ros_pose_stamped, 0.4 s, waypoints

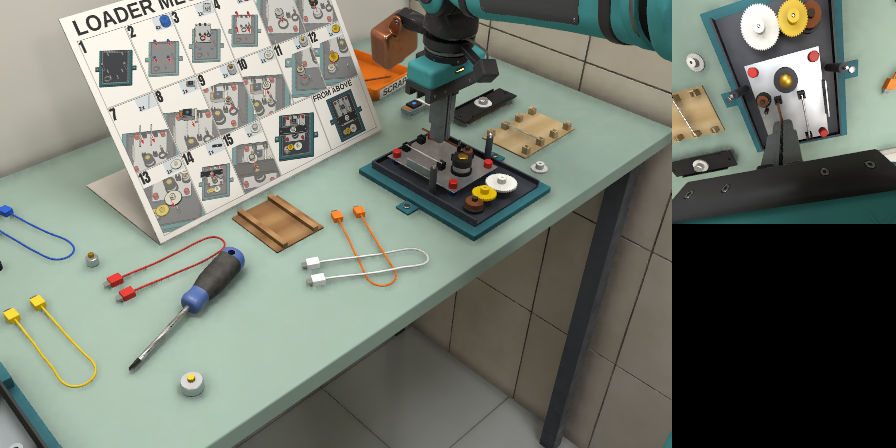R 543 306 909, 0 0 -100, -77 64 0, 2. Base. Camera -414 302 1460, 79 13 -61, 16 -99 0
pose: {position: {x: 0.5429, y: 0.3060, z: 0.9094}, orientation: {x: -0.427, y: 0.904, z: 0.001, w: 0.002}}
gripper: {position: 0.0017}
base: {forward: 0.0000, left: 0.0000, turn_left: 0.000}

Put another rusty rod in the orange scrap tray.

pose: {position: {x: 0.5853, y: 0.3044, z: 0.9354}, orientation: {x: -0.308, y: 0.951, z: 0.001, w: 0.002}}
gripper: {position: 0.0000}
base: {forward: 0.0004, left: 0.0000, turn_left: -0.001}
